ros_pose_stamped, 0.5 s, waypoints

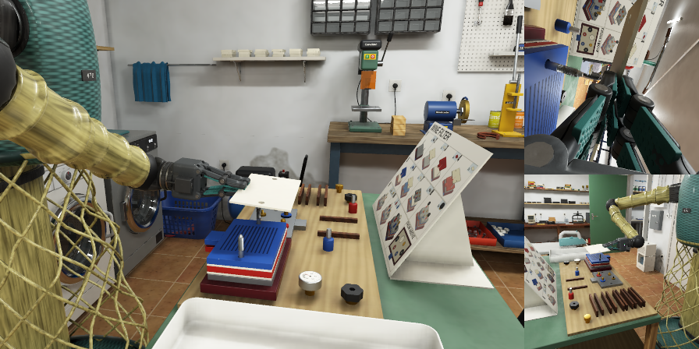R 636 -185 1023, 99 -6 -9, 9 -2 100, 3. Base. Camera 794 -949 1266, -14 95 -27, 99 14 0
pose: {position: {x: 0.6360, y: -0.1849, z: 1.0231}, orientation: {x: 0.541, y: 0.502, z: 0.468, w: 0.486}}
gripper: {position: 0.0031}
base: {forward: 0.0000, left: 0.0000, turn_left: 0.000}

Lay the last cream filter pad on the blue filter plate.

pose: {position: {x: 0.6106, y: -0.2559, z: 0.9940}, orientation: {x: 0.515, y: 0.480, z: 0.489, w: 0.515}}
gripper: {position: 0.0000}
